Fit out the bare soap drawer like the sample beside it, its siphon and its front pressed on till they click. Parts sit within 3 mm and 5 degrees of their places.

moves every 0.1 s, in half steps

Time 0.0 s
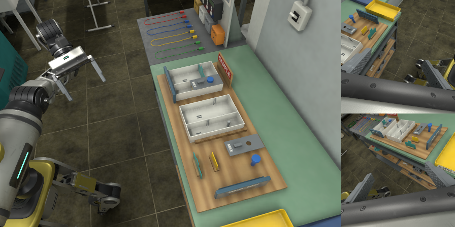C554 R451638264538553576587509451110e396661188 L424634373547561437415512448110e375664434

hold
B505500498
B516500493
B532500487
B545499482
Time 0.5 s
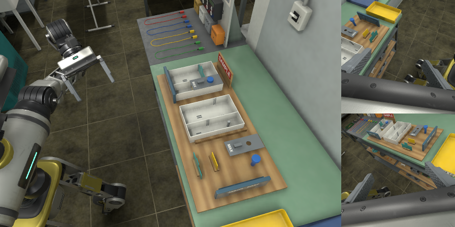C554 R457637262539553575586509449110e400661187 L431634372546561436414512450110e384664434

B554499479
B556499478
B552499479
B543499482
B530499488
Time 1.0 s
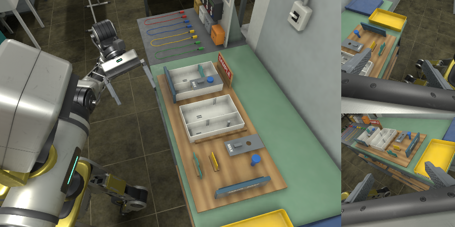C554 R482638254545553572581509443110e418661184 L465635365541561432411512457110e422664431

B515500494
hold
hold
hold
hold
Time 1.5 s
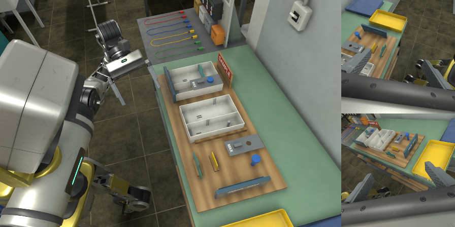C554 R484638253546553571581509442110e421661183 L468634364540561432410512458110e427664431

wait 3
L502500499
L506498500498500501500
L511498500496502501500
L516498498494502502500e509506497
L520498497492504501500e514508493
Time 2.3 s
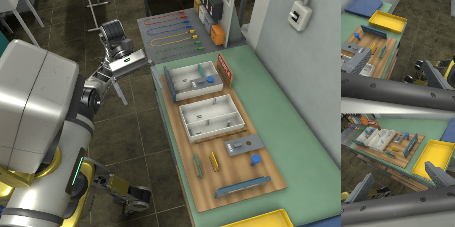C554 R484638253546553571581509442110e421661183 L471634364539560430410510458110e428664430

L527498497492504501500e515508495
L533500497492504503500e518506496
L539500497491504503500e520508495
L543502496489504504500e521510493
L549506494491502503500e523510492
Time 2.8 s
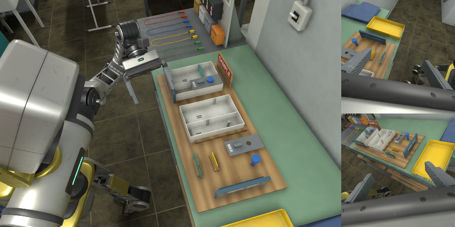C554 R484638253546553571581509442110e421661183 L480634363534554423408504462110e433666429

L554512490491504503500e525510491
L557518486491504503500e526510489
L560524485493502505500e528510488
L561528481496502506500e530506489
L562536478496504506500e531508487
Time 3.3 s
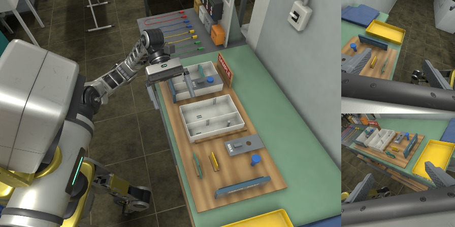C554 R484638253546553571581509442110e421661183 L496640359529550419407497465110e440668426

L563544476498504505500e531506487
L562550472502502506500e531502487
L560554471506502504500e531500487
L555560470506504504500e531500487
L551566469508504504500e530500488
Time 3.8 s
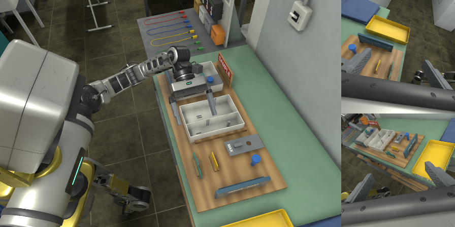C554 R484638253546553571581509442110e421661183 L512654351523553418405493468110e449669422

L546568469511502502500e530496488
L543570470513502502500e528494488
L538570474515504501500e524494489
L531570481515504501500e525494487
L526566484515504501500e522494490
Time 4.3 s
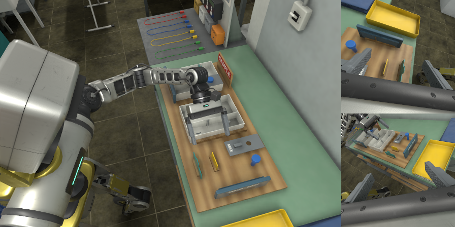C554 R484638253546553571581509442110e421661183 L523673344519564425404494471110e457668419

L523562486515504501500e520492491
L519556489515504499500e518492491
L514552493515504499500e516492492
L511544496513504500500e513494495
L510536499510502499500e511494496
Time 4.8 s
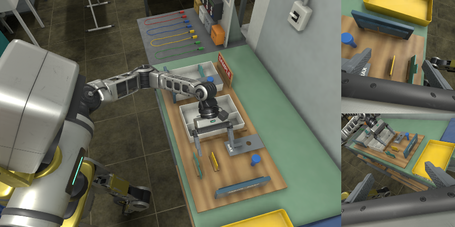C554 R484638253546553571581509442110e421661183 L528687341516572433403498475110e462666416

L508528499508502499500e508496497
L504520501506502500500e505498496
L502512499504502499500e505498496
L500504500502500499500
hold
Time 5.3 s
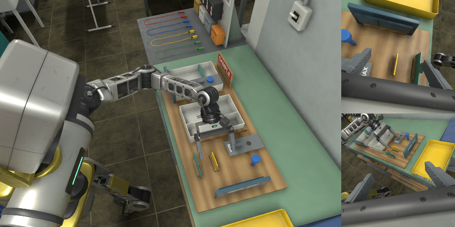C554 R484638253546553571581509442110e421661183 L529693341515576437403500476110e463665416

hold
L500500500
L500502500500500500460
L500510500500500500460
L497520499500500500460
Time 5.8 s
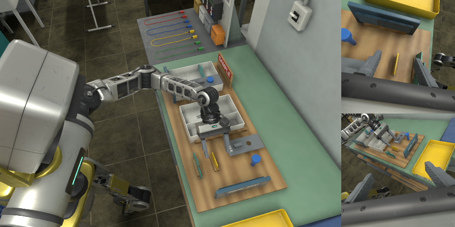C554 R484638253546553571581509442110e421661183 L529694341515576437403500476070e463665416

L496536499500500500460
L496548499500500500463
L497552499
L499548498
L500538500
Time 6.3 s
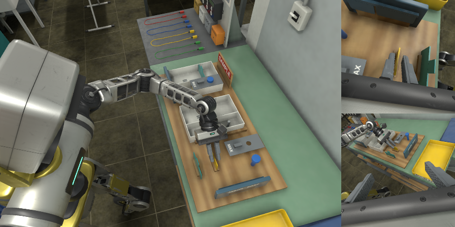C554 R484638253546553571581509442110e421661183 L529707340515576437403500476016e461669415

L502524499
L500512500
hold
hold
L500500500500500500484
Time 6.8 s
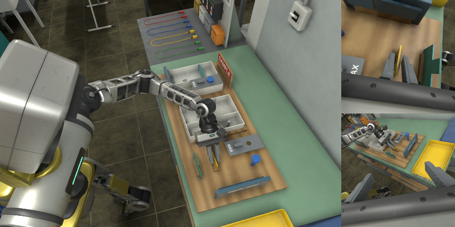C554 R484638253546553571581509442110e421661183 L529709340515576437403500476014e460670415

hold
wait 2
L500498500
L500490500
L500480500
L500460500
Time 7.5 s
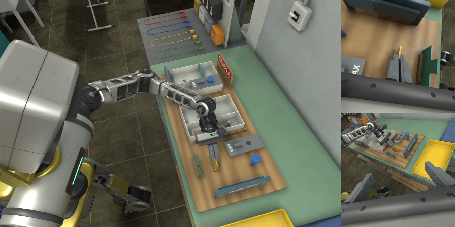C554 R484638253546553571581509442110e421661183 L529708340515576437403500476002e460669415

L501440502
L500428517
L499428539
L499452568
L498486592
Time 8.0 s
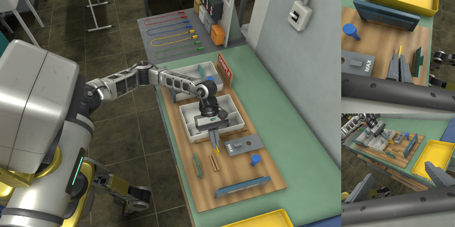C554 R484638253546553571581509442110e421661183 L529691349516576437403500476002e459662420

L498504603
L497506601
L497510588
L498514573
L501514551
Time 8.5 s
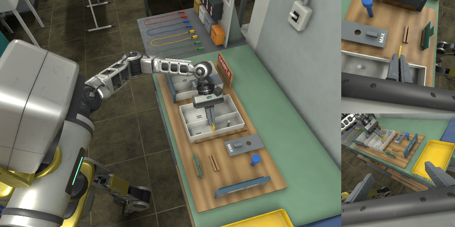C554 R484638253546553571581509442110e421661183 L528692374515576437403500476002e450656427

L500510530
L501506515
hold
hold
L499500498
hold
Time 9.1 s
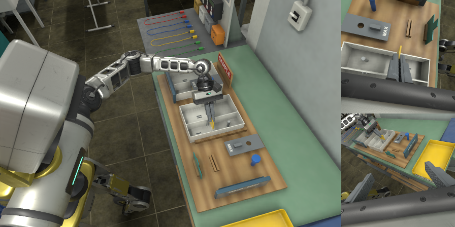C554 R484638253546553571581509442110e421661183 L528694378515576437403500476002e449656428

L500504500
L501510502
L501516504499498498500
L501518502
L500522500
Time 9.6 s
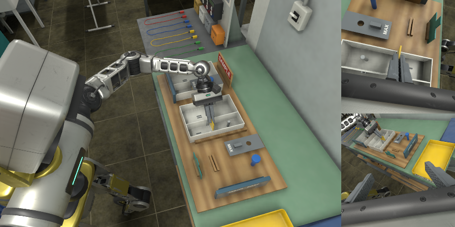C554 R484638253546553571581509442110e421661183 L528697378516576437403501475002e448657428

L500530500
L500538500
L500542500
L500538500
L500528500
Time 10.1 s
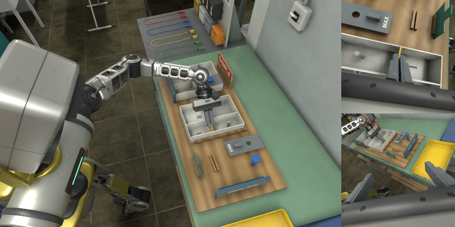C554 R484638253546553571581509442110e421661183 L528706378516576437403500475002e448660427

L500516500
hold
L500504500
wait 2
L500504500500500500516
hold
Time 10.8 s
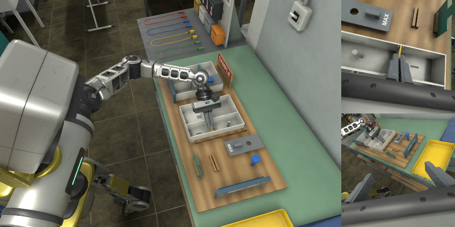C554 R484638253546553571581509442110e421661183 L528708378516576437403501475013e448661426

hold
hold
L500494500
L501484502
L500466500500500500506
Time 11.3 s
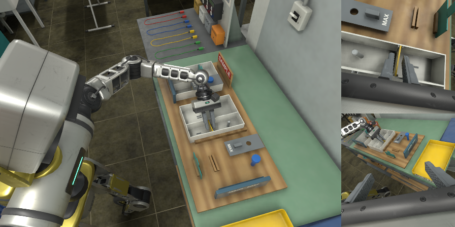C554 R484638253546553571581509442110e421661183 L528707378516576437403501475018e448660427

L499442498
L494432483500502500506
L481440452
L470460421501500502505
L464482404
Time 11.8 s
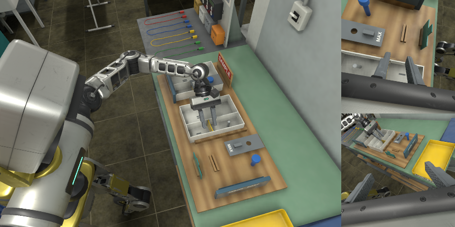C554 R484638253546553571581509442110e421661183 L524693369516576438403500476033e448656428

L462496397
L461502395
L464504403
L468510416
L477512436
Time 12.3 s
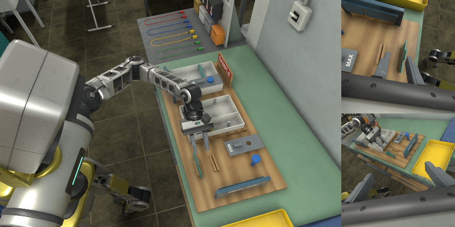C554 R484638253546553571581509442110e421661183 L515693342516576438403500476033e453661424

L485512458
L492508477498502501500
hold
L500502500500500500500
hold
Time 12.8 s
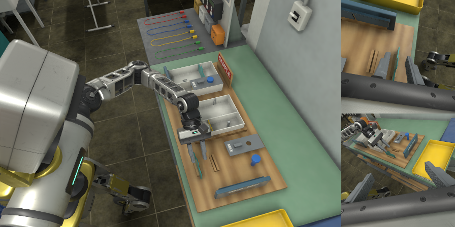C554 R484638253546553571581509442110e421661183 L512695336515576437403500476033e454664422

L500500500
L500504500500500500493
L498512501
L498522501500500500483
L499532503
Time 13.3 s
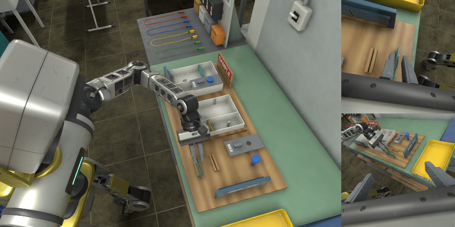C554 R484638253546553571581509442110e421661183 L512698336515576437403500476016e454664422

L499536503
L498528501
L498516501
L500506500
L500502500
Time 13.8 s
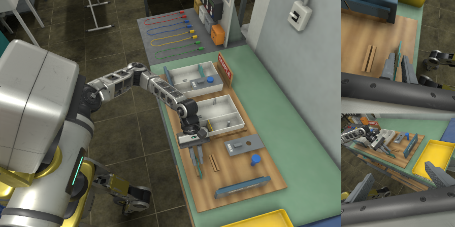C554 R484638253546553571581509442110e421661183 L512704336515576437403500476016e452666422

L500500500500500500484
hold
hold
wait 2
L500492500
L500480500
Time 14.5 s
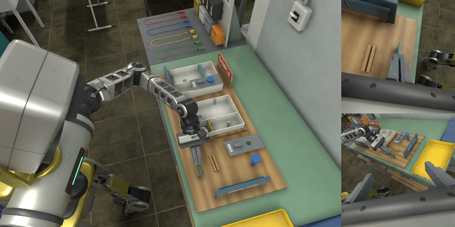C554 R484638253546553571581509442110e421661183 L512704336515576437403500476002e452666422

L500458500
L501440502
L507428514
L514426533
L526450561
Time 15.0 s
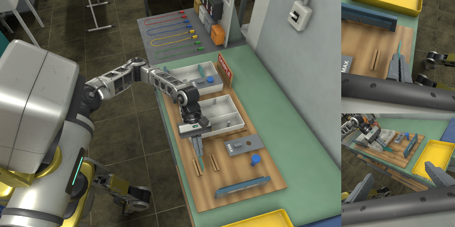C554 R484638253546553571581509442110e421661183 L513687340516576437403500476002e454660424

L536484585
L540500596
L542504595
L542504595
L540504596
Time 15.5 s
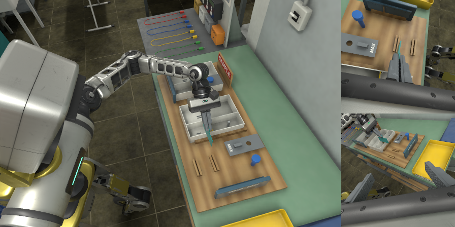C554 R484638253546553571581509442110e421661183 L524685365515576437403500476002e450655428

L540502596
L542502595
L542502595
L539504594
L535510581
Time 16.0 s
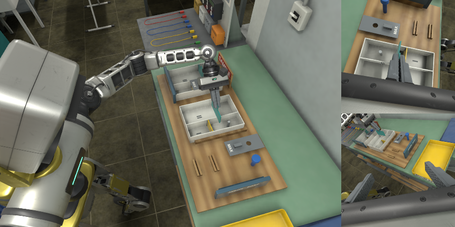C554 R484638253546553571581509442110e421661183 L535686391515576436403500476002e455655425

L530514566
L522514545
L512510528
L505506513
hold
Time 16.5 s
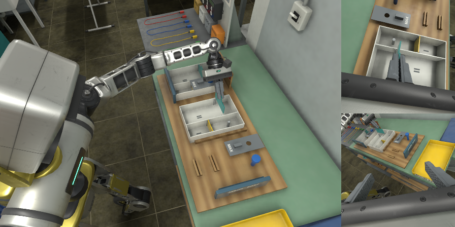C554 R484638253546553571581509442110e421661183 L540688402515576437403500476002e462655421

hold
hold
L500508500500498500500
L501514502
L501518502
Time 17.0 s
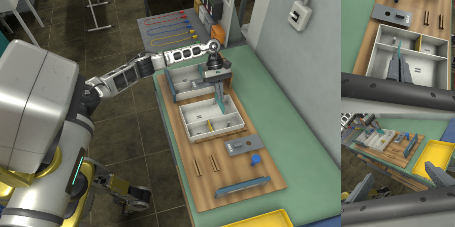C554 R484638253546553571581509442110e421661183 L540691403516576437403500476002e461655422

L500520500
L500528500
L502536499502500499500
L502542499
L500540500
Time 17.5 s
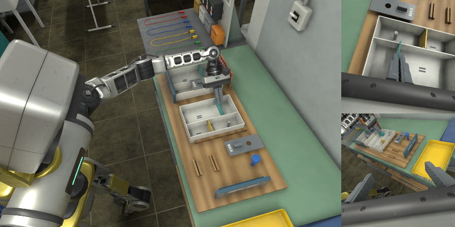C554 R484638253546553571581509442110e421661183 L540698403516577438403500476002e461658421

L500532500
L500520500
L500510500
hold
hold
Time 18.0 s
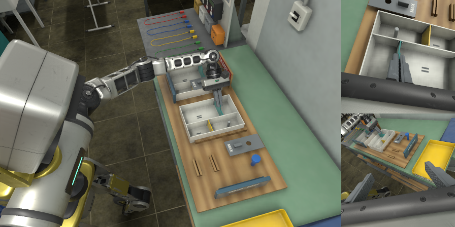C554 R484638253546553571581509442110e421661183 L540703403516576437403501476002e461659420

L500504500501500502516
hold
hold
hold
L500498500
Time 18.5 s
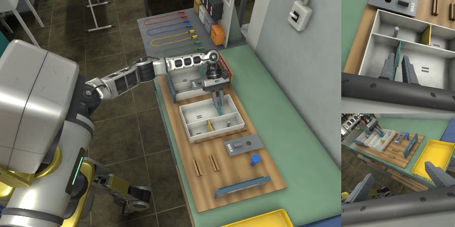C554 R484638253546553571581509442110e421661183 L540703403516576438403500476018e461659420

L500488500
L499476498500500500506
L502454493
L505440485500498500506
L509452478500484500500
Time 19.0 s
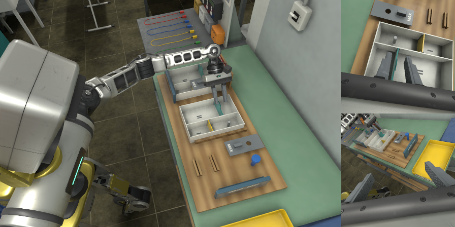C554 R484638253546553571581509442110e421661183 L541693401517577438404500473028e461657421

L512476473500470500503
L513492466500464500500
L516498461500462500503
L517500458498462501500
L515502459498462501504
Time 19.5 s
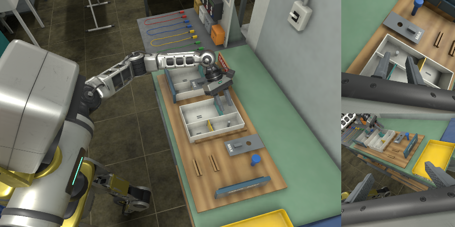C554 R484638253546553571581509442110e421661183 L545691390537577447418500442038e454656426

L514502457501462502500
L514502457501462502504
L517500458500462500500
L515502459498462501503
L515500459498462501500
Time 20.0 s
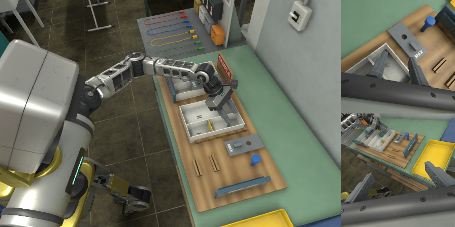C554 R484638253546553571581509442110e421661183 L549692379552577464444500417045e453657426

L513502459501462502500
L513504459501462502500
L514504461500462500500
L515506463500460500500
L513508464500460500500
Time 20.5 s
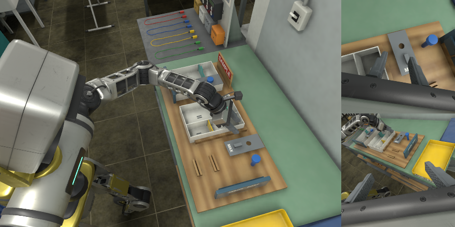C554 R484638253546553571581509442110e421661183 L552693369561578483473500404045e461662419

L511514466500462500500
L509520471500462500500
L508526474501462502500
L508528474500464500500
L505530479500468500500
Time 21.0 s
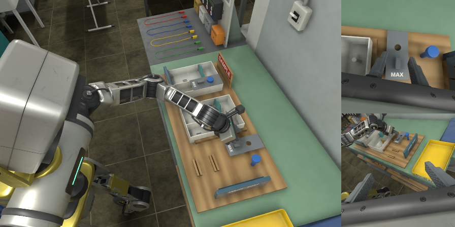C554 R484638253546553571581509442110e421661183 L555699360562578507511500401045e469669407

L504528486500472500500
L503520490500480500500
L502512493500488500500
hold
hold
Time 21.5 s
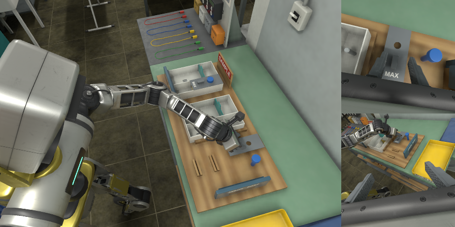C554 R484638253546553571581509442110e421661183 L556703358561578515524500403045e472673400

hold
L498508501498500501492
L499518503499500503482
L499530504
L498536505500500500500
L497532503
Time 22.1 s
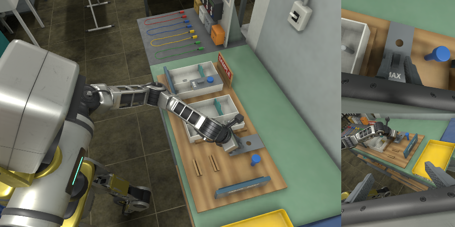C554 R484638253546553571581509442110e421661183 L555709359560579515524500403027e471675401

L499520503
L500510500
hold
hold
L499500498500500500473
